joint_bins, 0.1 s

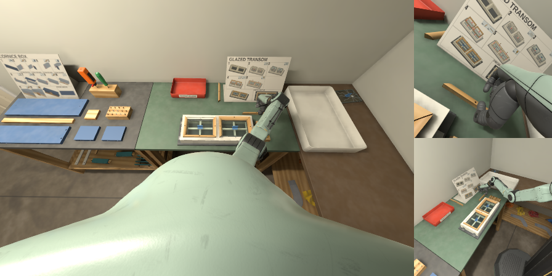R joints 36 43 50 24 -61 -41, 733 -363 46, 3 -1 -100, 100 -2 3, 15, tips 22 32 129, 23 80 130, 8 53 90, -14 48 80. Torso joints 693. Base. Head 0 62. Camera 94 0 814, 47 0 -88, 0 -100 0

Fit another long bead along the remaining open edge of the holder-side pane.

129 130 119 132 132 123 34 128 128 128 128 128 128 128 128 128 128 128 128 128 128 128 128 128 128
